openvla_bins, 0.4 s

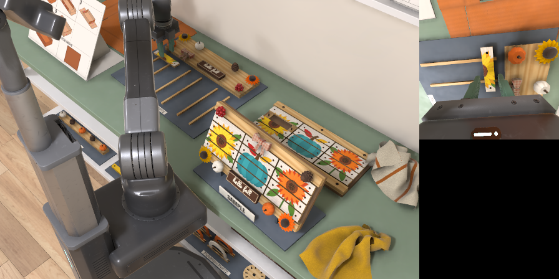R -168 -348 1929, 3 69 73, 72 -52 46, 40. Base. Camera 1229, -2 -68 -73

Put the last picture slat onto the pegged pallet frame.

128 129 127 128 128 128 92 128 128 128
